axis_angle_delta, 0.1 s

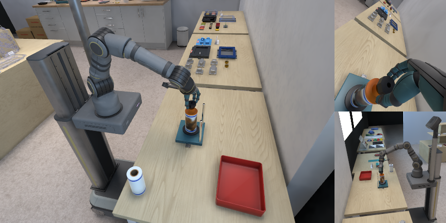R 503 -10 191, 0 0 -100, 41 91 0, 46, tips 13 10 105, 18 69 105, 3 69 105. Base. Camera 590 -702 708, -22 75 -63, 97 23 -6

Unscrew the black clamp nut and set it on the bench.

position: 0.0 0.0 0.0; rotation: 0.00 0.00 -1.00 31.7; gripper: 4.5; thumb: 0.0 0.1 0.0; index: 0.0 -0.1 0.0; middle: 0.0 0.0 0.0
base: 0.0 0.0 0.0
